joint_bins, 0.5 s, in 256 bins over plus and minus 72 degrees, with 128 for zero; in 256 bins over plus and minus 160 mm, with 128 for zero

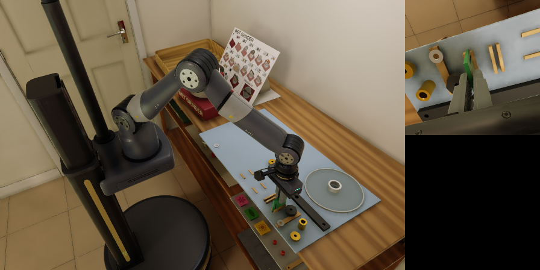R joints 54 57 64 0 59 -54, 395 -453 69, 0 0 -100, 0 100 0, 7. Torso joints 515. Base. Camera -44 -858 841, 31 70 -65, 89 -46 -7

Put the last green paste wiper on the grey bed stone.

128 126 129 128 129 128 1 128 128 128 128
